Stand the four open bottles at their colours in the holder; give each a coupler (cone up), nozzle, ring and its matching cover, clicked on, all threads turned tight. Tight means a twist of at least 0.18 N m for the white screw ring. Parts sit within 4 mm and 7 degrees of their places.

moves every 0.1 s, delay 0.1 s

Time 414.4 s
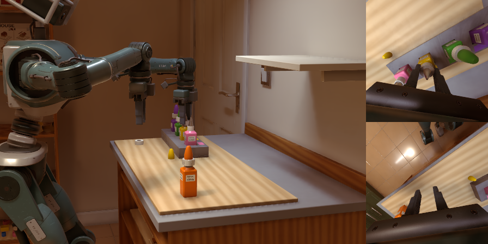C510 R470568627500600500513500599031e433529565 L506586715500600500552500585033e453533768

hold
hold
L500500500500500500500
hold
L500500500500488500510
L500500500500466500500
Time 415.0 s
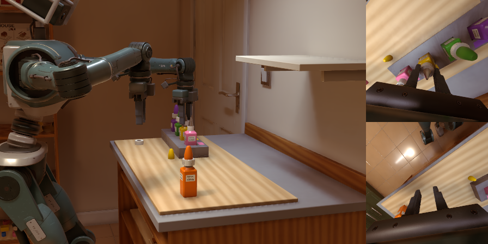C510 R470568627500600500513500599031e433529565 L506586715500600500555500583033e453533768

L500500500500450500500
L500500500500445500500
L500500500499444500500
L500500500499445500500
L500500501499444501500
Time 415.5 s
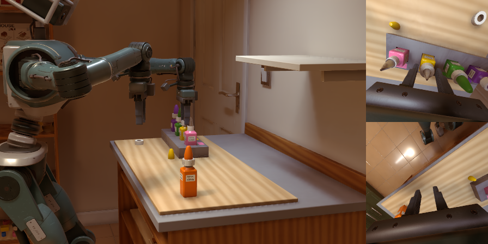C510 R470568627500600500513500599031e433529565 L506586715500600500468500595043e453534768

L500500501499444501500
L500501500500444500500
L500500500500445500500
L500500500499444500500
L500500500499444500500e500506500
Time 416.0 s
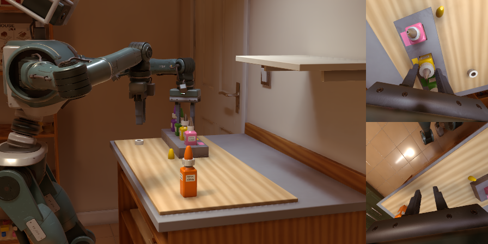C510 R470568627500600500513500599031e433529565 L506586715501600499402501522043e453535768

L500500500500444501500
L500500500500444501500
L500500500500444500500
L499500500499444500500
L499500500499444500500
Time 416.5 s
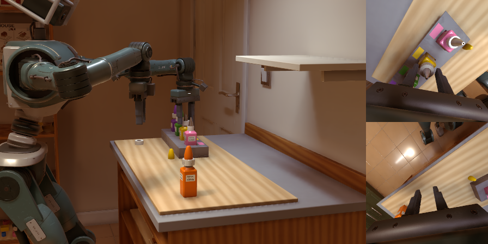C510 R470568627500600500513500599031e433530565 L506586715501600500431500428043e453537768

L500500500500445500500
L500500500500444500500
L500500500500444500500
L500500500499444501500
L500500499499444501500
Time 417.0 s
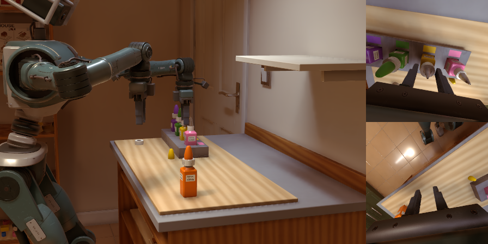C510 R470568627500600500513500599031e433530565 L506586715501600500525500403043e453538768

L500500500500457500484
L500500500
L500500500500509500500
L500501500500535500500
L500501500500550500500
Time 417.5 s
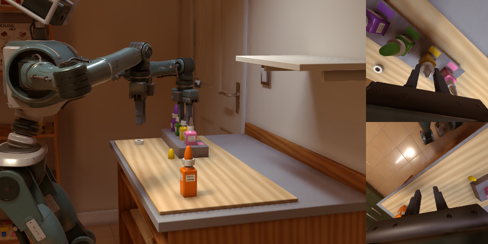C510 R470568627500600500513500599031e433530565 L506586715501600500557500418033e453539768

L500501500501556500492
L500501500501556500500
L500500500500493500500
L500500500499471500490
L500500500500483500490
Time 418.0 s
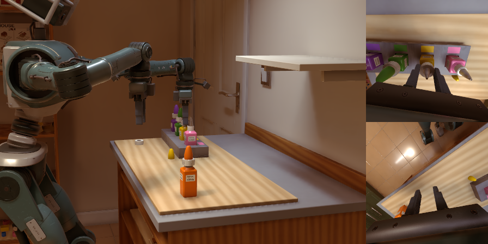C510 R470568627500600500513500599031e433530565 L506586715501600500513500401034e453537768

L500500500500499500500
hold
L500500500500501500500
L500500500500505500500
L500500500500510500500
L500500500500514500500
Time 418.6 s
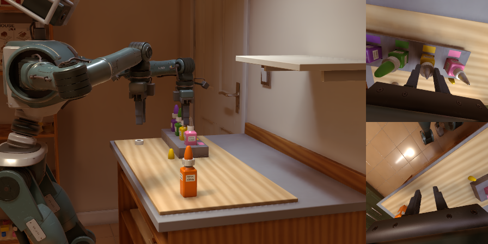C510 R470568627500600500513500599031e433530565 L506586715501600500515500401032e453538768

L500500500500514500500
L500500500500515500500
L500500500500496500500
hold
hold
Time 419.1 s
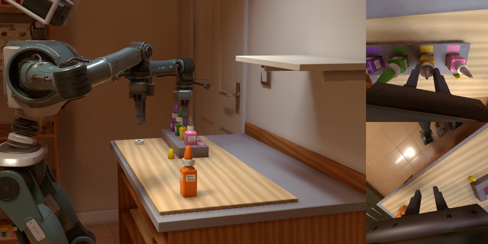C510 R470568627500600500513500599031e433530565 L506586715501600500501500400033e453537768

hold
hold
L500500500500500500513
hold
hold
hold
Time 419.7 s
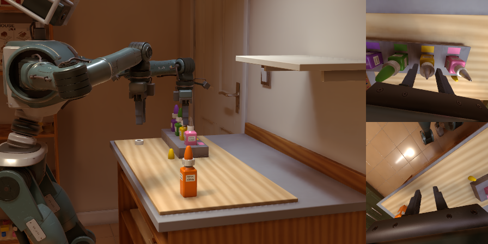C510 R470568627500600500513500599031e433530565 L506586715501600500505500400046e453538768

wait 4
L500501500
hold
hold
hold
L500485501
L497471502500500500504
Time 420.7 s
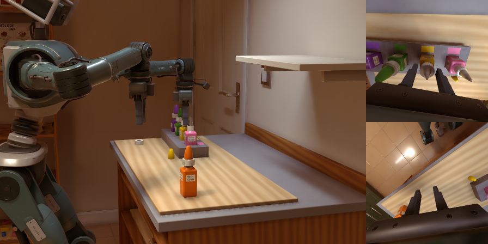C510 R470568627500600500513500599031e433530565 L506587715501600500505500400046e453538768

L485467507
L471476514
L461496520
L457516521
L456529521
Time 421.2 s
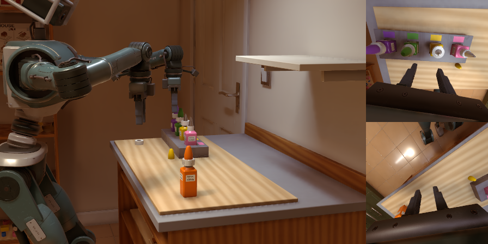C510 R470568627500600500513500599031e433530565 L493576721501600500505500400050e449534778

L457534520
L457536520500499501500
L459535520
L459534520
L461533519
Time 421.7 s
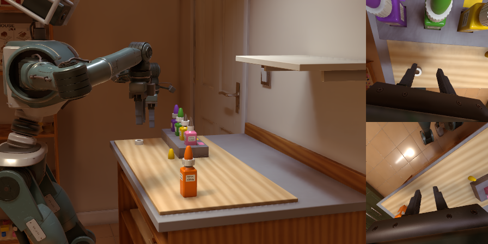C510 R470568627500600500513500599031e433530565 L470594732501600500505500400050e436543796

L471530514
L483524508
L492514503
hold
hold
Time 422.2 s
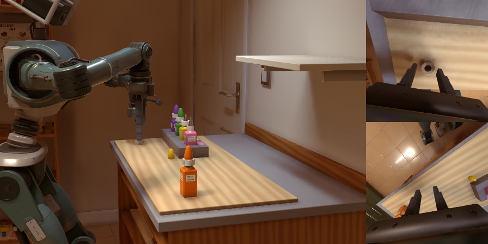C510 R470568627500600500514500599031e433530565 L459605737500600499505499400050e425548804

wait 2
L500506499
L500511498
L500512498
L500510499500500500478
L500506499
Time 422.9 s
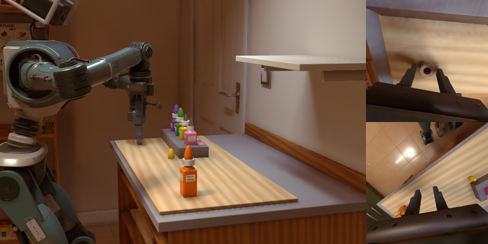C510 R470568627500600500513500599031e433530565 L459609736500600500505500400050e425550803

L500503500
hold
L500500500
hold
L500500500500500500493
L500500500500500500504
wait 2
L503488497500498500500
L509476493500496500500
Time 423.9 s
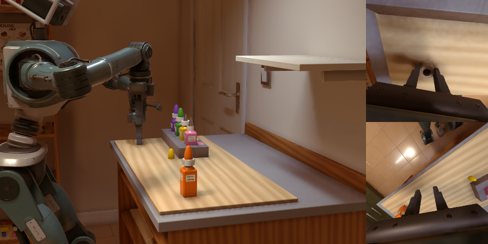C510 R470568627500600500513500599031e433530565 L459611736500600500505500400033e425551803

L519470483500492500500
L529470475500487500500
L534470471500485500500
L536470471500484500500e532486467
L535471471500484500500
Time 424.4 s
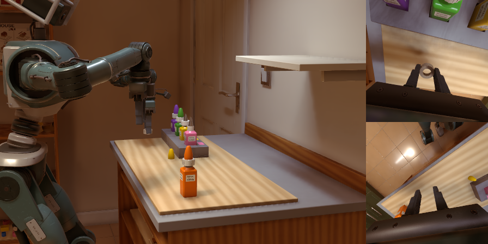C510 R470568627500600500514500599031e433530565 L471596727500600500523500403033e437547793

L535471471500484500500
L535471470500485500500
L535471471500485500500
L535471471499484499500
L536472471499484499500
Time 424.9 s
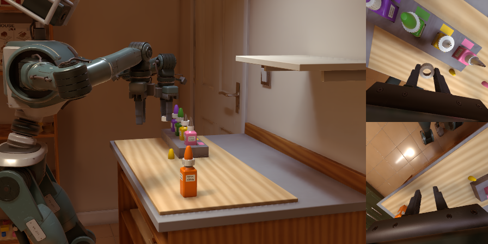C510 R470568627500600500513500599031e433530565 L490581711499600501550501413033e451538773

L538479469500483500500
L537489469500484500500
L529501476500487499500
L518509487500492499500
L509508495500496499500
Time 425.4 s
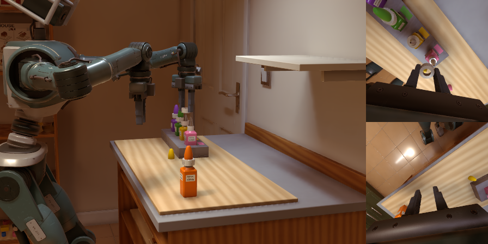C510 R470568627500600500513500599031e433530565 L508572696499600500572501431033e457530749

L503504499
hold
hold
hold
L502503500
L503507501
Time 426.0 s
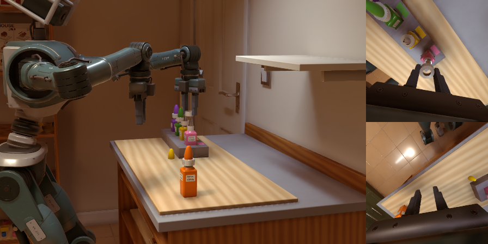C510 R470568627500600500513500599031e433530565 L510574694500600500575500433033e457531746

L502515500
L501520500
L500520500
L501514500
L500508500
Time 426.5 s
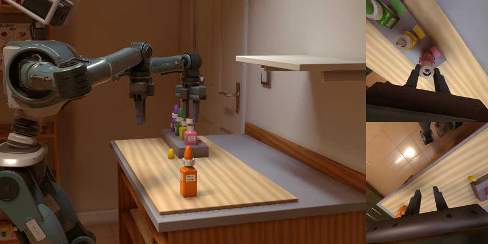C510 R470568627500600500513500599031e433530565 L511582694500600500575500433033e457534746

hold
hold
hold
L500500501
L500501501
L500503500500505500500
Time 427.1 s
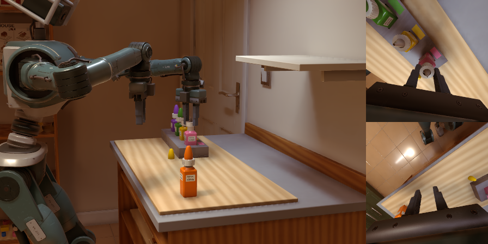C510 R470568627500600500513500599031e433530565 L511584695500600500575500433033e457535746

L500503500500513500500
L500503500500524500500
L500502501500536500500
L500503501500544500500
L499503501500547500500
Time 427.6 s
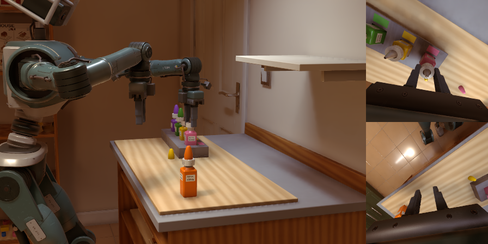C510 R470568627500600500513500599031e433530565 L511585694500600500541500409033e457535746

L499503501500548500500
L499503500501548500500
L499502500501547500500
L499502499500547500500
L500502499500548500500
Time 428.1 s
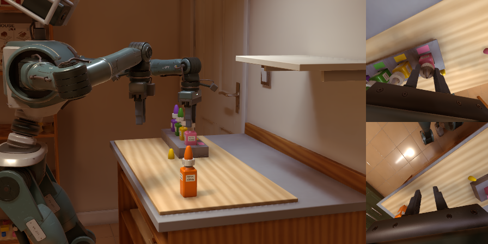C510 R470568627500600500513500599031e433530565 L511585694501600500457500410033e457534746

L501502500500549500500
L501502500500547500500
L501502501500547500500
L501502502500548500500
L501502503500548500500
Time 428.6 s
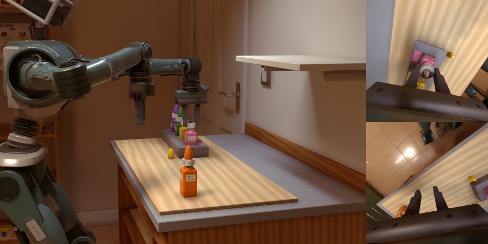C510 R470568627500600500513500599031e433530565 L511585694500600500403500476033e457534746

L500502503501547500500
L499502503501547499500
L499502502500547500500
L499502501500548500500
L499502500501548500500
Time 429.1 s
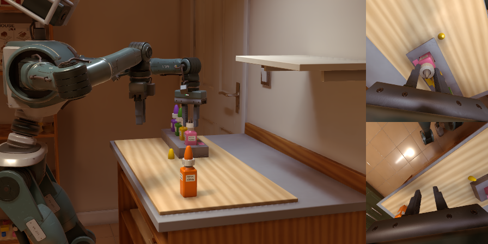C510 R470568627500600500513500599031e433530565 L511585694501600499419501558033e457533747

L499502500501548500500
L500502500501547501500
L501502501501547501500
L501502501501547500500
L500502502500547500500
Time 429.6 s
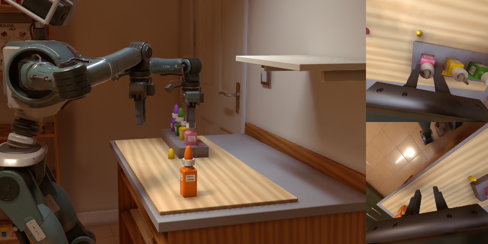C510 R470568627500600500513500599031e433530565 L511585694500600500493500600033e457532746

L500502502500547500500
L501502501501542500500
L501502501501524500500
hold
hold
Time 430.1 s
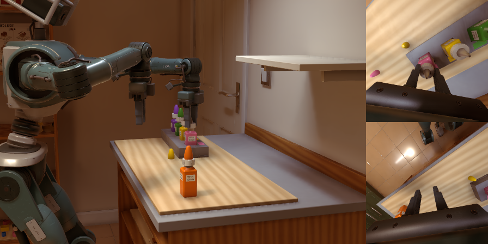C510 R470568627500600500513500599031e433530565 L511585694499600500555501584033e457532746

L500500500500500500500
hold
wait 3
L500501501501477500510
L500501501501454500500
L500501501500445500500
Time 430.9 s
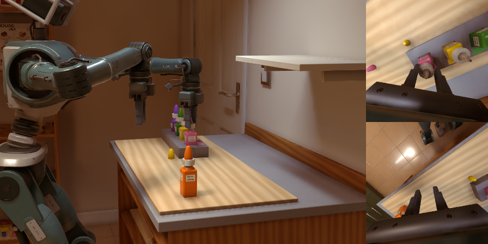C510 R470568627500600500513500599031e433530565 L511585695500600500535500594042e457532746

L500500500500444500500
L500500500500443501500
L500500499500444501500
L500500500500444501500
L500500500500443500500
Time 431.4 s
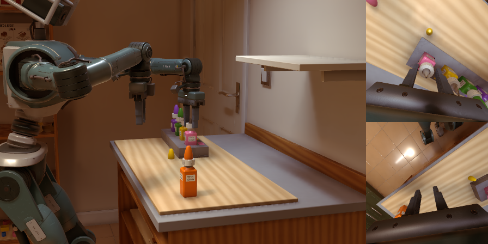C510 R470568627500600500513500599031e433530565 L511585694499600500438499579043e457532746

L500500500500443500500
L500500499500444500500
L500500500500444501500
L500500500500445501500
L500500500501444501500
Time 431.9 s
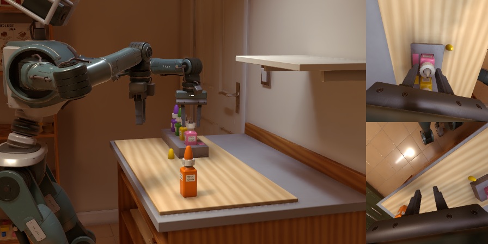C510 R470568627500600500513500599031e433530565 L511585695499600499401499487043e457533746

L500500500501444501500
L500500499500444500500
L500501500500444500500
L500500500500444500500
L500500500501444501500
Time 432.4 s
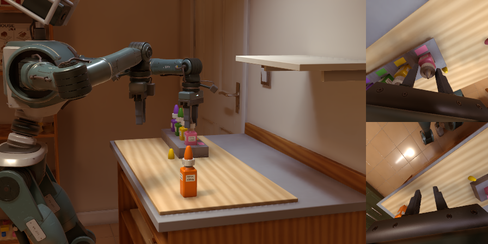C510 R470568627500600500513500599031e433530565 L511586694499600499460499408043e457533746

L500500500501444501500
L500500500500444500500e501504500
L500500501500444500500
L500500501500444501500
L500500500500443501500
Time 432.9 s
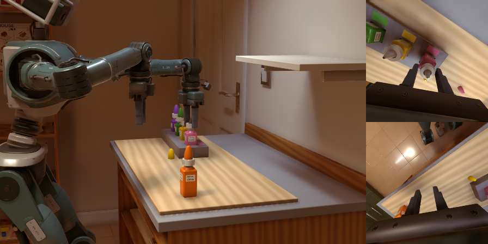C510 R470568627500600500513500599031e433530565 L511585694500600499558499419043e457534747

L500500500501444501500
L500500501501445501500
L500500500500443500500
L500500500500443500500
L500500500500448501485
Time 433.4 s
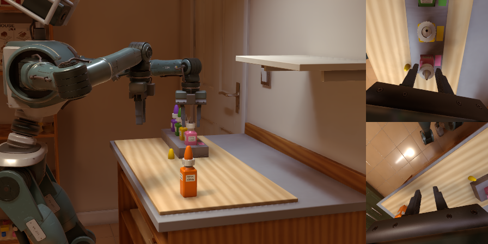C510 R470568627500600500513500599031e433530565 L511585695500600499600500509043e457535747

L500500500500469501500
L500501500500494500500
L500500500500523499500
L500501500500545499500
L501500500500554500500
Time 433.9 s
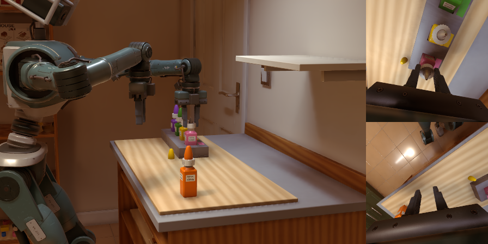C510 R470568627500600500513500599031e433530565 L511585695500600499597500524033e457535747

L500500500500556500494
L500500500500557499500
L500500500500556499500
L500500500500556500500
L500501500500555500500
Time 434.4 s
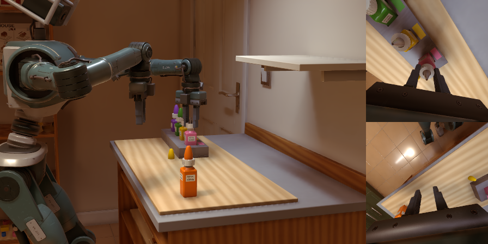C510 R470568627500600500513500599031e433530565 L511586694500600499570499429033e457534747

L499501500500555500500
L499500500500556500500
L499501500500557500500
L500501500500557500500
L499501501500557500500
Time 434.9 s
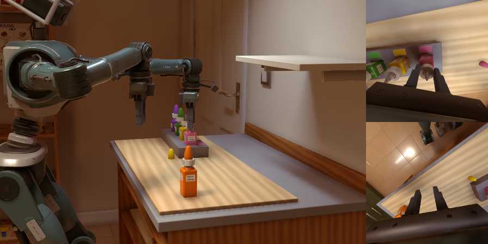C510 R470568627500600500513500599031e433530565 L511586694499600499476499403033e457533746

L499501501499556500500
L499501501499555500500
L499501501500556500500
L499501500500557500500
L500501500500556500500
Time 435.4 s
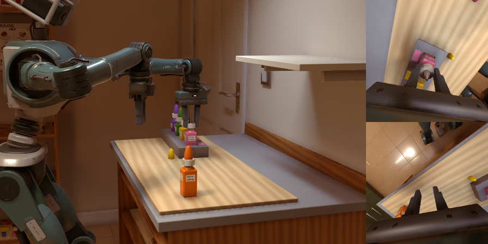C510 R470568627500600500513500599031e433530565 L511586694499600500405499470033e457533746

L500501500500556500500
L500501501500556500500
L500501501500556500500
L500501501500556500500
L500501501500556500500
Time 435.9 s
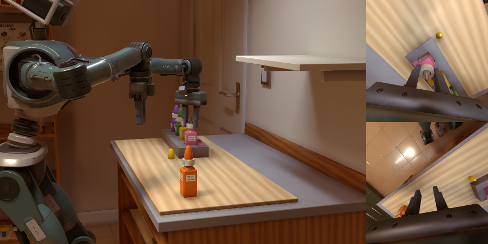C510 R470568627500600500513500599031e433530565 L511586694500600500425500566033e457532746

L500501501500556500500
L500501501500556500500
L500501501500556500500
L500501501501556500500
L500501500501552499500
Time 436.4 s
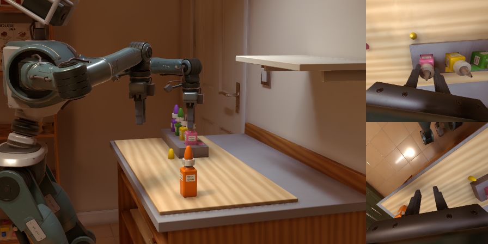C510 R470568627500600500513500599031e433530565 L511586694500600499518501598033e457532747

L500501500500533499500
L501500501500513500500
hold
hold
L500500500501477500511
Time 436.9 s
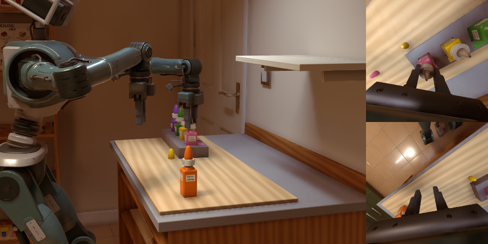C510 R470568627500600500513500599031e433530565 L511586695500600500555501583033e457532747

L500500500501454500500
L500500500500444500500
L500500500500444501500
L500500500500443501500
L500500499500444501500
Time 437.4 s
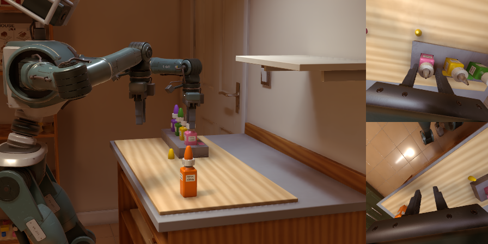C510 R470568627500600500513500599031e433530565 L511586695499600500475500597044e457532746

L499500499500444500500
L499500499501444500500e499504500
L500500500501444501500
L500501500500443501500
L500501500500443500500
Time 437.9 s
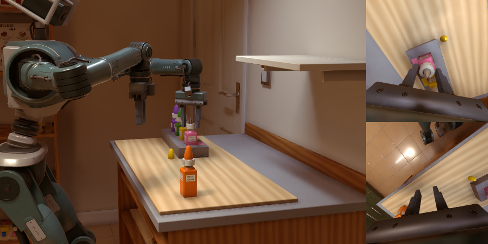C510 R470568627500600500513500599031e433530565 L511586695498600500404498528044e457533746

L500500500500444500500
L500500500500444500500
L500500500500444501500
L501500500500444501500
L501500500501444500500
